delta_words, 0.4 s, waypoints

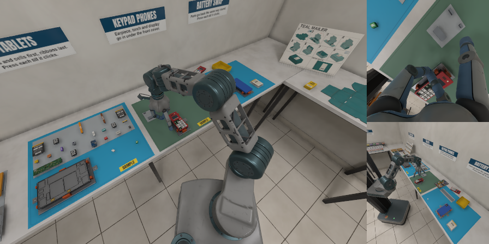R -122 616 490, -1 100 0, 82 0 57, 0, tips 0 -6 158, 103 0 154, 0 8 158, -98 0 156. Base. Camera 692, 0 81 59, 100 0 0

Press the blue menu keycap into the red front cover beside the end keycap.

R right 77 down 7 away 1 tipright 1t500521486i500500500m500470478r501500501 B500500500
